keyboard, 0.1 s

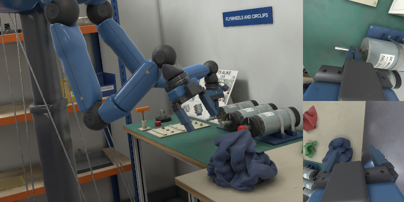R 119 302 1237, 41 90 -16, -76 24 -60, 94. L 260 462 1999, 1 100 1, 90 -2 43, 7. Camera 562, -2 18 98, 99 11 0

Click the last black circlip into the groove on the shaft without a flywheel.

L> z2
